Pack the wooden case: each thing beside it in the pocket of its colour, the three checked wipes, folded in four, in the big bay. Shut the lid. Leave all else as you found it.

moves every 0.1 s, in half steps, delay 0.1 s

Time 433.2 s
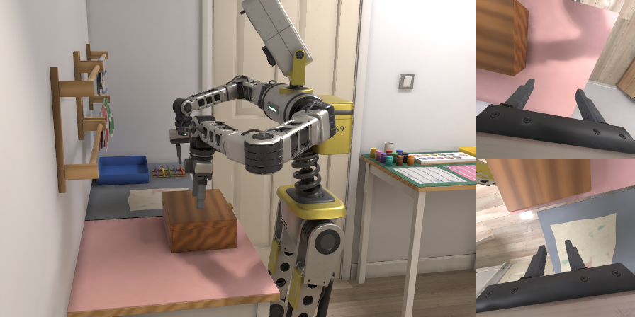C515 R450634734505600501403505477037e504566776 L473625599492600504522506403080e516573535

done
